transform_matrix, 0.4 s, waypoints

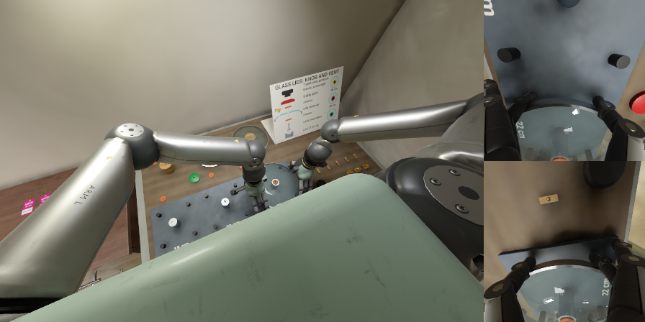R 304 -375 43, 1 8 -100, -99 11 0, 85, tips 0 -55 145, 23 78 145, 0 47 147, -23 86 141. L 322 -172 41, 1 -8 -100, 100 -3 1, 89, tips 0 55 145, 23 -100 132, 0 -51 147, -23 -98 134. Base. Camera 115 -28 732, 47 -19 -86, -38 -92 0
right matrix: -0.108 -0.994 0.013 0.304 -0.991 0.108 0.077 -0.375 -0.078 -0.004 -0.997 0.043; gripper: 0.085; thumb: 0.000 -0.055 0.145; index: 0.023 0.078 0.145; middle: 0.000 0.047 0.147; ring: -0.023 0.086 0.141
left matrix: 0.033 0.999 0.006 0.322 0.997 -0.033 -0.076 -0.172 -0.076 0.008 -0.997 0.041; gripper: 0.089; thumb: 0.000 0.055 0.145; index: 0.023 -0.100 0.132; middle: 0.000 -0.051 0.147; ring: -0.023 -0.098 0.134
base: 0.000 0.000 0.000

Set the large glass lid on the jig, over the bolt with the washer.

right matrix: -0.087 -0.996 0.010 0.304 -0.992 0.087 0.087 -0.372 -0.088 -0.002 -0.996 0.044; gripper: 0.072; thumb: 0.000 -0.046 0.146; index: 0.023 0.086 0.141; middle: 0.000 0.040 0.147
left matrix: 0.048 0.999 0.001 0.321 0.995 -0.048 -0.084 -0.174 -0.084 0.005 -0.996 0.043; gripper: 0.088; thumb: 0.000 0.054 0.145; ring: -0.023 -0.101 0.131
